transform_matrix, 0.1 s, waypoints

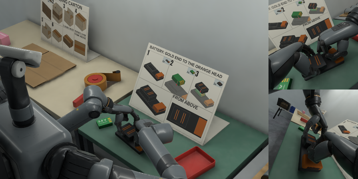R 505 39 28, 2 35 -94, 36 87 34, 0, tips 35 51 86, 23 38 120, 6 44 75, -13 40 67. L 500 94 46, -1 -30 -95, -100 4 0, 52, tips 17 -14 124, 27 -82 125, 6 -82 125, -13 -42 57. Camera -311 -972 1173, 51 64 -57, 76 -65 -5
right matrix: -0.933 0.358 0.023 0.505 0.343 0.871 0.352 0.039 0.106 0.336 -0.936 0.028; gripper: 0.000; thumb: 0.035 0.051 0.086; index: 0.023 0.038 0.120; middle: 0.006 0.044 0.075; ring: -0.013 0.040 0.067
left matrix: -0.036 -0.999 -0.008 0.500 -0.953 0.036 -0.301 0.094 0.301 -0.003 -0.953 0.046; gripper: 0.052; thumb: 0.017 -0.014 0.124; index: 0.027 -0.082 0.125; middle: 0.006 -0.082 0.125; ring: -0.013 -0.042 0.057

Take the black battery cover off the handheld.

right matrix: -0.929 0.371 0.016 0.506 0.353 0.869 0.346 0.041 0.114 0.327 -0.938 0.014; thumb: 0.026 0.047 0.082; index: 0.027 0.080 0.128
left matrix: -0.041 -0.999 -0.019 0.502 -0.951 0.045 -0.305 0.094 0.306 0.006 -0.952 0.045; gripper: 0.038; thumb: 0.020 -0.046 0.116; index: 0.026 -0.066 0.123; middle: 0.006 -0.064 0.120; ring: -0.013 -0.041 0.058
